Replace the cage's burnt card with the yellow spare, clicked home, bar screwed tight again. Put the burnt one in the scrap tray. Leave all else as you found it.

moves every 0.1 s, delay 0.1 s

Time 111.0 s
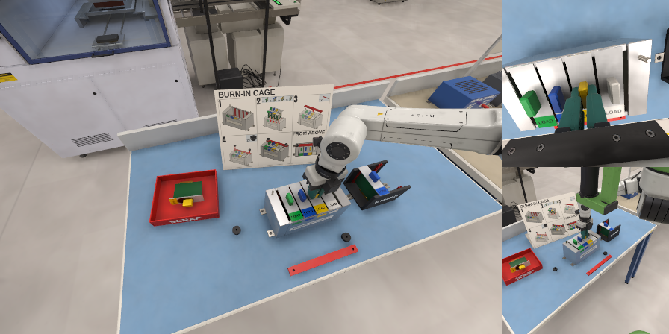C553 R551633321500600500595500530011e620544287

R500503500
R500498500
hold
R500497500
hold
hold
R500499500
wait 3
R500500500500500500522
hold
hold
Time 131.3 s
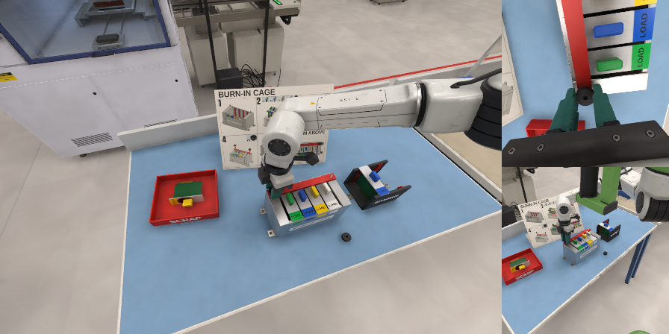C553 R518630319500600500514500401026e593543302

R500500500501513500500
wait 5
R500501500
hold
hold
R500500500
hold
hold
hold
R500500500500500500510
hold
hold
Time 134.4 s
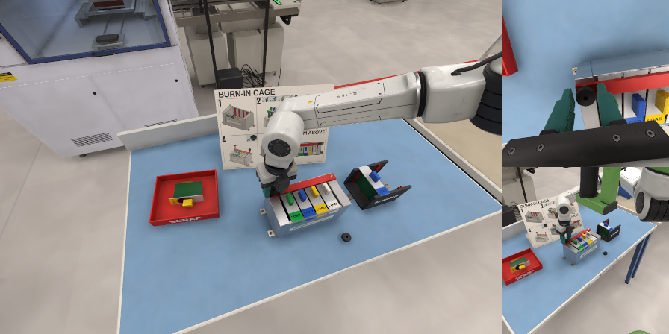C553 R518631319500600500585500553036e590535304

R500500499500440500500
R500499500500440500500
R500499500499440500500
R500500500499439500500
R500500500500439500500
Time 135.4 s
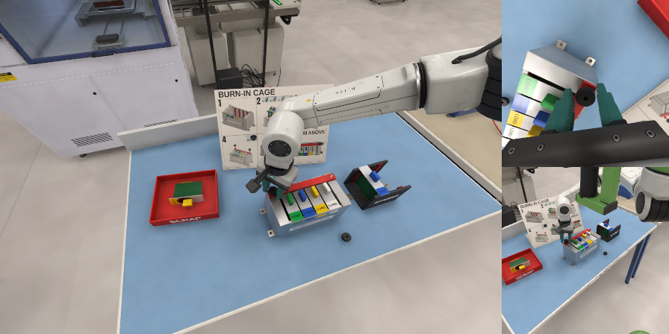C553 R518631319500600500411500545036e588531305

R500499499499440500500
R500500500500440500500
R500500500500449500500
R499499500500471500500
R500499500
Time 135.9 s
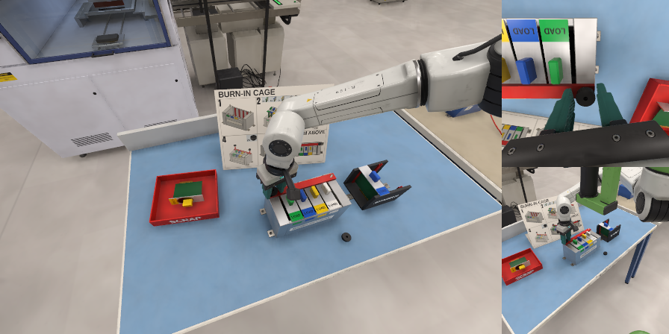C553 R518631319500600500414500448036e588530305

hold
hold
R500500500500500500485
hold
hold
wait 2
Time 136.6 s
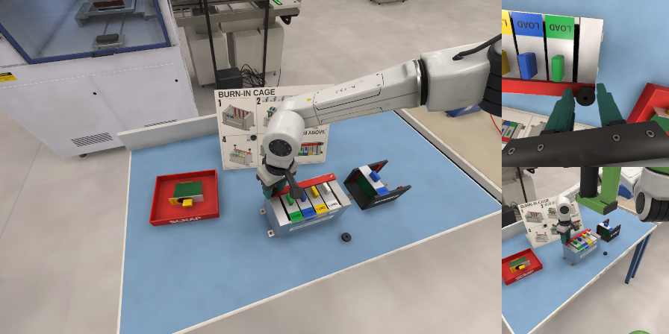C553 R518631319500600500416500446027e588530305

hold
R500500500500510500500e501503499
R500500500500532500492
R500500500500552500500
R500500500500559500500
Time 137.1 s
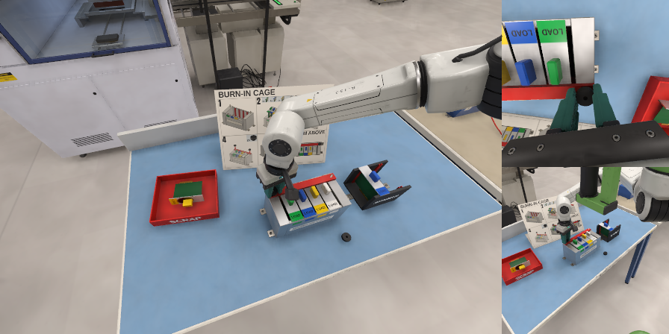C553 R518631319500600500403500474025e588531305

R500500500500560500500
R500500500500561500500
R500500500500561500500
R500500500500560500500
R500500500500560500504
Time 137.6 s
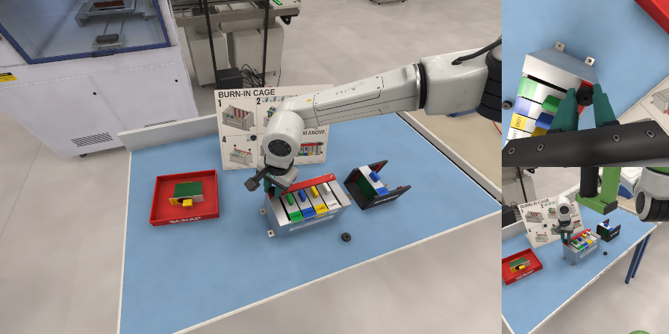C553 R518631319500600500434500575025e589532305

R500500500500561500500e502505499
R500500500500561500500
R500500500500561500500
R500500500500560500500
R500500500500560500500
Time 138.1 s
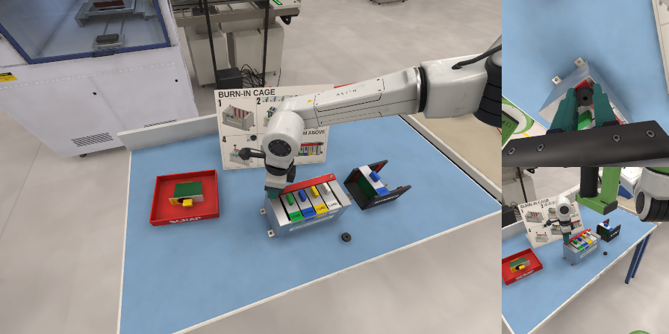C553 R518631319500600500528500596025e590534304

R500500500500561500500
R500500500500561500500e504507498
R500500500500560500500
R500500500500560500500
R500500500500561500500
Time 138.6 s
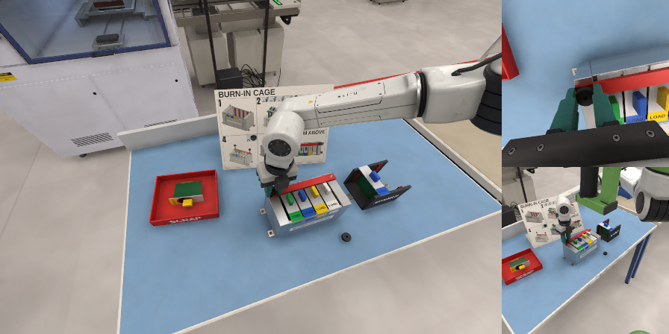C553 R518631319500600500599500517025e591536304

R500500500500561500500
R500500500500561500500
R500500500500560500500
R500500500501560500500
R500500500501561500500
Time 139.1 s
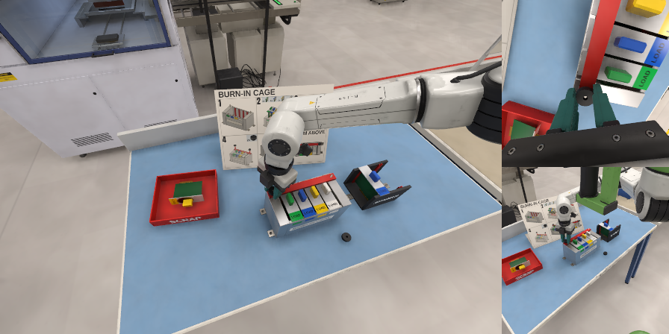C553 R518631319500600500549500413025e592540303

R500500500500552500500e503511497
R499500500500528501500
hold
R500500500500501500500
hold
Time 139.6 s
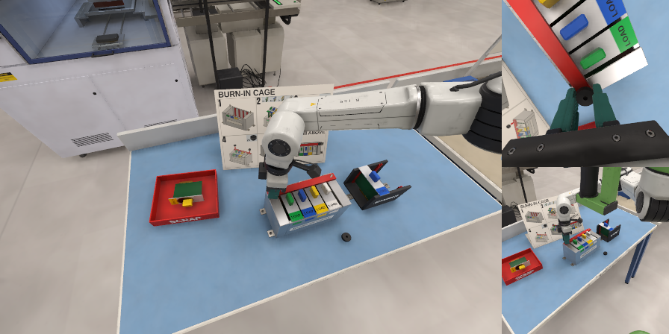C553 R518631319500600500493500400025e593543302

hold
R500500500500500500510
hold
hold
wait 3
R500499499500491500500
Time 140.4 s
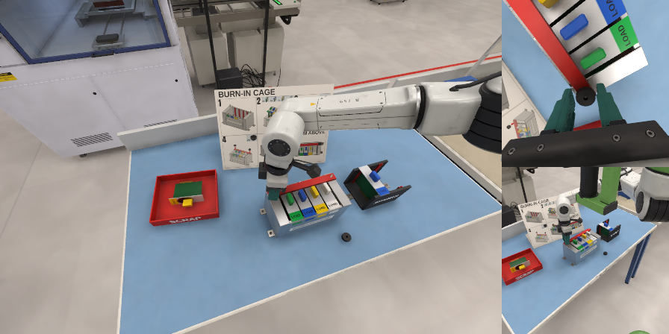C553 R518631319500600500492500400035e593543302

R500499499500468500500
R500499500500448500500
R500500500500441500500
R500500499500440500500
R500500499500439500500
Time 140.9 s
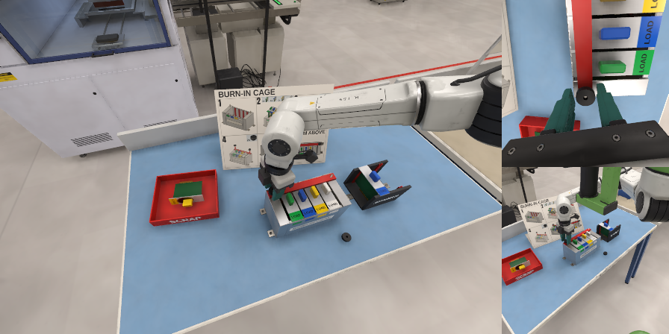C553 R518631319500600500562500422035e592539303

R500499500500439500500
R500499500500440500500
R500500500500440500500
R500500500500439500500
R500500500500439500500
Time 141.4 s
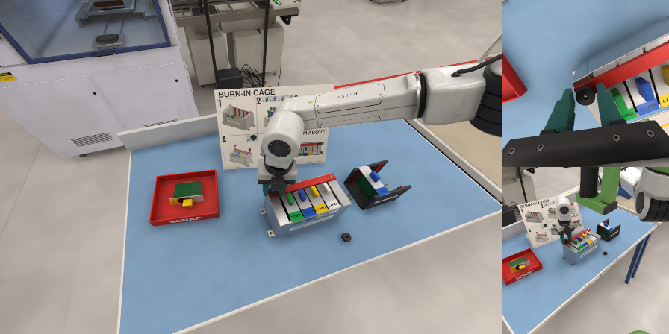C553 R518631319500600500598500522035e591536304

R500499500500440500500
R500499500499440500500
R500499500499440500500
R500500500500439500500
R501500499500439500500
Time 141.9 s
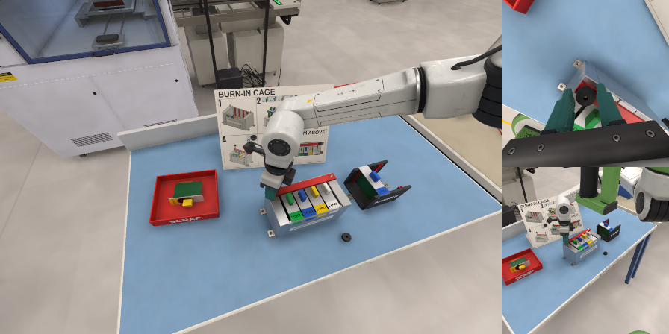C553 R518631319500600500523500597035e589533305

R501500499500440500500
R500499500500440500500
R500499500500440500500
R500500500500440500500
R500500500499439500500
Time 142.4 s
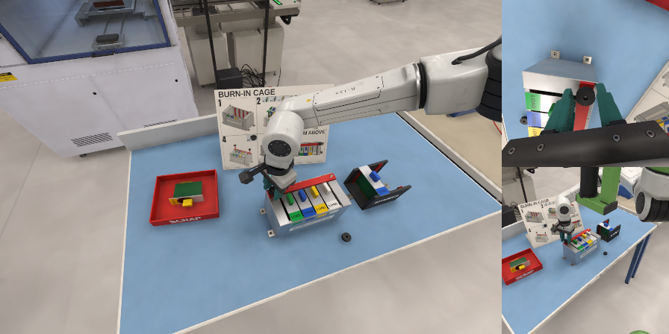C553 R518631319500600500423500564035e588531305

R500500500499439500500
R500500500500440500500
R500499500500440500500
R500499500500448500500
R500500500500471500500
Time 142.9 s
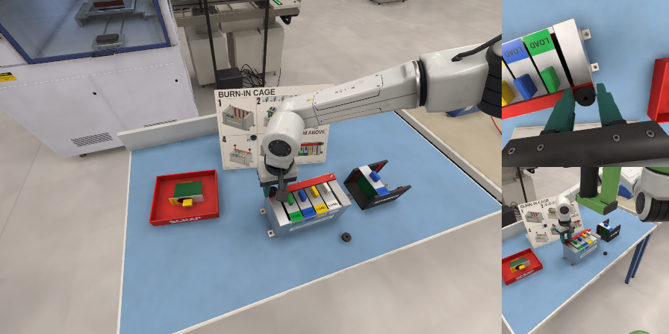C553 R518631319500600500405500469035e588530305

R500500499
hold
hold
R500500500500500500485
hold
hold
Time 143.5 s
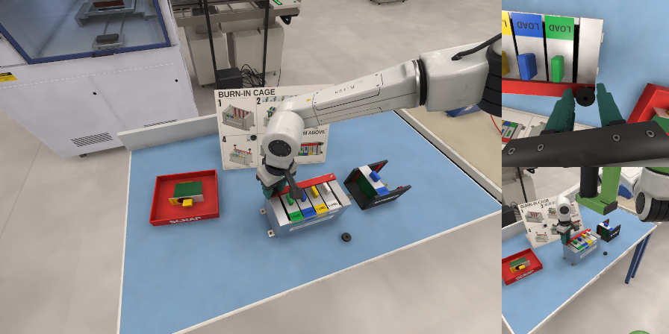C553 R518631319500600500416500446035e588530305

hold
hold
hold
R500499500500510500500
R500499500500532500494
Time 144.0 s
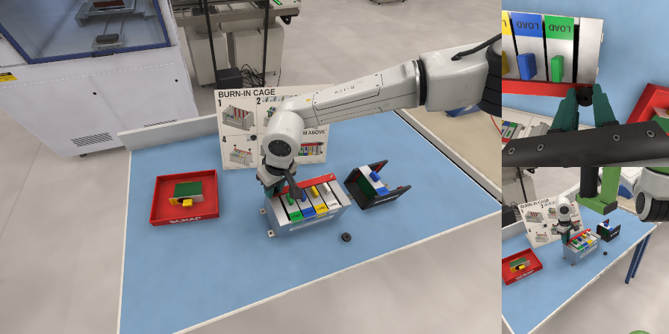C553 R518631319500600500413500450024e588530305

R500499500500551500500e502505499
R500499500500559500500
R500499500500561500500
R500499500500561500500
R500499500500560500500
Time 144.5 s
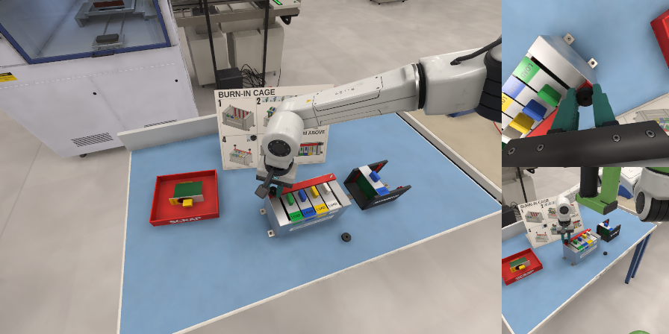C553 R518631319500600500408500540024e588532305

R500499500500560500500
R500499500500561500500
R500499500500561500500
R500499500500561500500
R500499500500560500500
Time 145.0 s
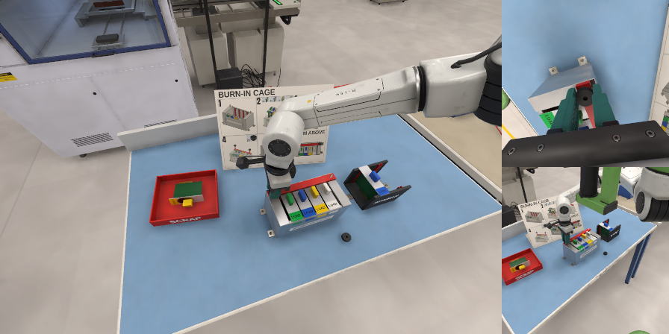C553 R518631319500600500506500600024e589533304

R500499500500560500500e502505499
R500499500500561500500
R500499500500561500500
R500499500500560500500
R500499500500560500500e503507498
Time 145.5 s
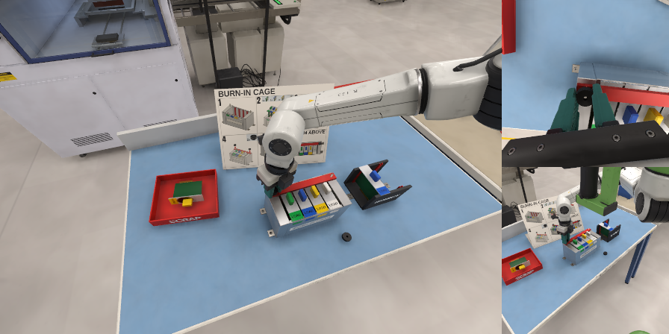C553 R518630319500600500592500538024e591535304

R500499500500561500500
R500499500500561500500
R500499500500560500500
R500499500500560500500
R499499500500561500500
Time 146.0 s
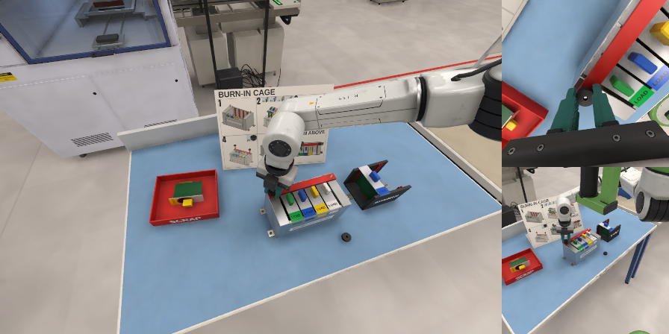C553 R518631319500600500582500443024e592538303

R499499500500561500500
R499499500500560500500
R500499500500551500500
R499499500500529500500
hold
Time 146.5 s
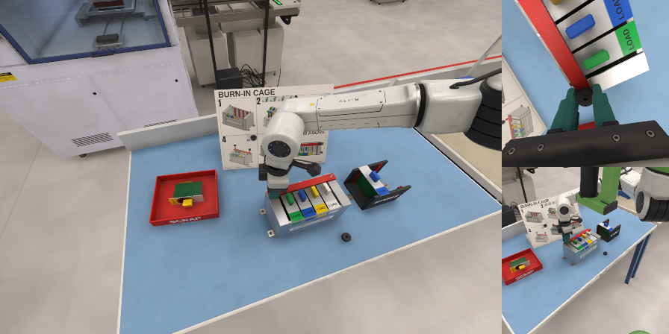C553 R518631319500600500493500400024e593542302

hold
R500500500500500500500
hold
hold
hold
R500500500500500500500
hold
hold
hold
hold
R500500500500500500511
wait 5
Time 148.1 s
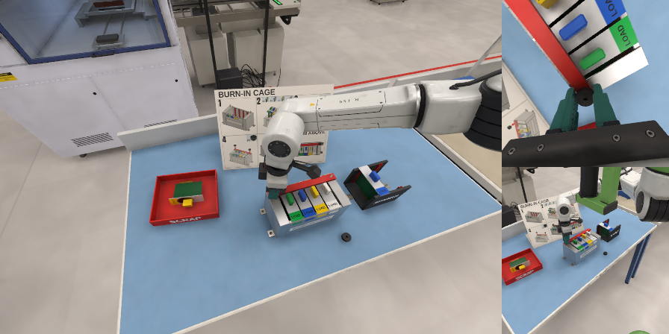C553 R518631319500600500492500400030e593542302

R500498499500490500500
R500498499500469500500
R500499500500453500500
R500500500499445500500
R500500499499441500500
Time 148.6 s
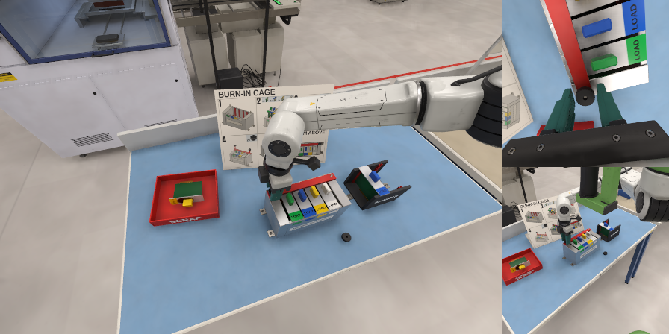C553 R518631319500600500540500408035e592540303

R500500500500439500500
R500500500500439500500
R500499500500440500500
R500499500500440500500
R500500500500439500500
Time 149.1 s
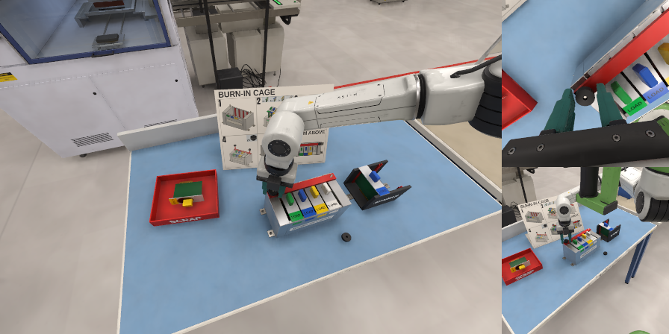C553 R518631319500600500599500484035e591537304

R500500499500439500500
R500499499500440500500
R500499500500440500500
R500500500499440500500
R500500500499440500500
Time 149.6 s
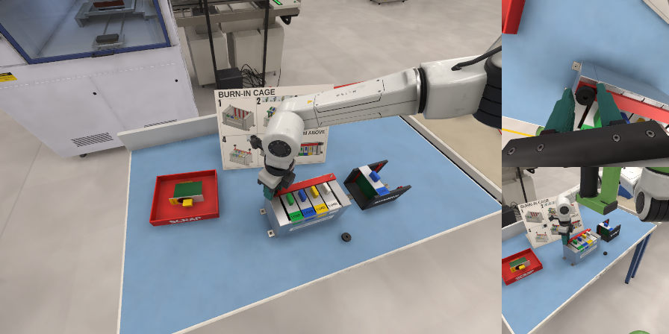C553 R518631319500600500557500582035e590534304

R500500500500439500500
R500499500500439501500
R500499500500440500500
R500500500500440500500
R500500499500439500500
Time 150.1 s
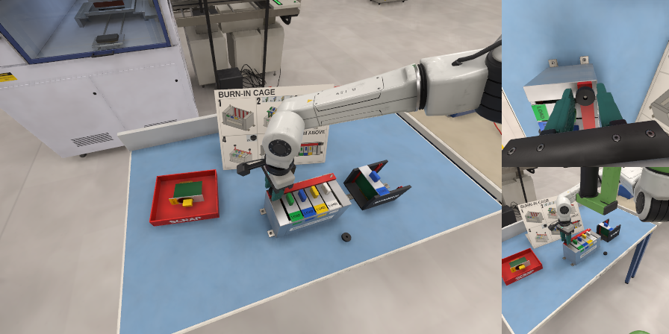C553 R518631319500600500442500582035e588531305

R501500500500439500500
R500499500500440500500
R499499500500440500500
R500500500500439500500
R500500499500445500500
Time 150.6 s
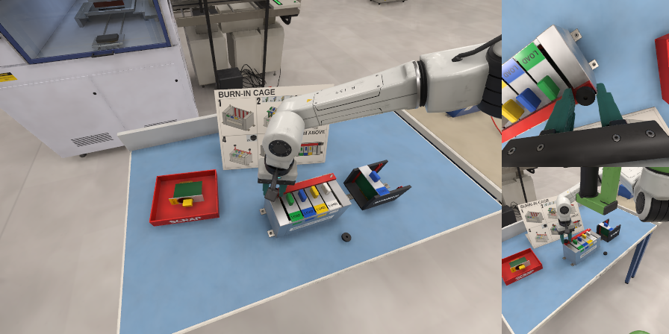C553 R518631319500600500401500484035e588530305

R500500499500467500500
hold
hold
R500499500500500499485
hold
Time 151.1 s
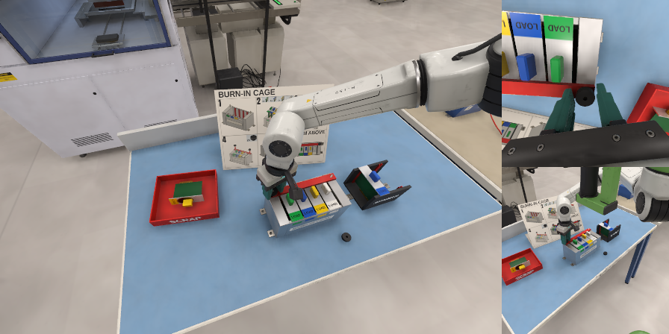C553 R518631319500600500416500446035e587530305

R500500500500500500500
hold
hold
hold
hold
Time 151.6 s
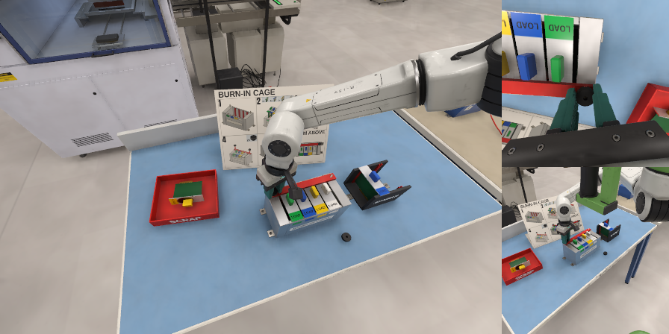C553 R518631319500600500416500446025e587530305

R500499500500516500493
R500499500500540500504e502505499
R500499500500555500500
R500499500500559500500
R500499500500560500500
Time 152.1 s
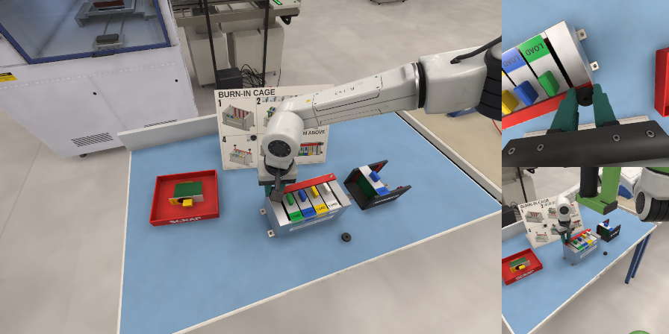C553 R518631319500600500401500514025e588531305

R500499500500561500500
R500499500500561500500
R500499500500560500500
R500499500500560500500
R500499500500561500500
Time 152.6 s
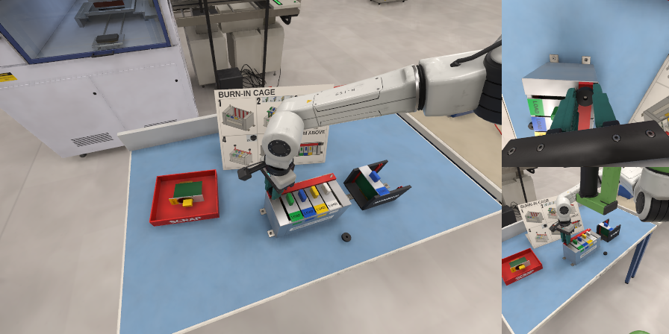C553 R518631319500600500468500595025e589533305

R500499500500561500500
R500499500500561500500
R500499500500560500500
R500499500500560500500
R500499500500561500500
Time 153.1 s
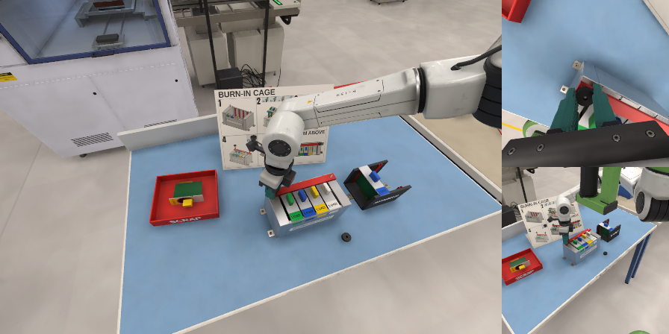C553 R518631319500600500571500570025e590534304

R500499500500561500500e503507498
R500499500500560500500
R500499500500560500500
R500499500500561500500
R500499500500561500500
